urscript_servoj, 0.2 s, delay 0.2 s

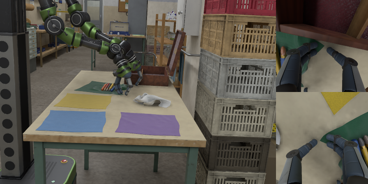R joints -12 13 62 -36 -49 -118, 573 -163 867, 0 0 -100, -86 52 0, 24, tips 0 -21 145, 12 20 147, -12 20 147. L joints -19 25 44 -29 -35 -135, 622 65 868, 0 0 -100, 99 11 0, 24, tips 0 21 145, 12 -20 147, -12 -20 147. Torso joints 834. Base. Camera 666 -1804 1286, -1 97 -25, 100 2 5
servoj([-0.2181, 0.2217, 1.0795, -0.6328, -0.8576, -2.0644]) # right
rq_move(207) # right
set_thumb([0.000, -0.021, 0.145]) # right
set_index([0.012, 0.020, 0.147]) # right
set_middle([-0.012, 0.020, 0.147]) # right
servoj([-0.3353, 0.4286, 0.7725, -0.5124, -0.6090, -2.3574]) # left
rq_move(206) # left
set_thumb([0.000, 0.021, 0.145]) # left
set_index([0.012, -0.020, 0.147]) # left
set_middle([-0.012, -0.020, 0.147]) # left
set_torso([0.834])
set_base([0.000, 0.000, 0.0000])

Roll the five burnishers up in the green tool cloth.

servoj([-0.2181, 0.2282, 1.0607, -0.6391, -0.8481, -2.0555]) # right
set_middle([-0.012, 0.019, 0.146]) # right
servoj([-0.3349, 0.4343, 0.7582, -0.5178, -0.6016, -2.3512]) # left
rq_move(207) # left
set_index([0.012, -0.019, 0.147]) # left
set_middle([-0.012, -0.019, 0.147]) # left
set_base([0.000, 0.000, 0.0001])
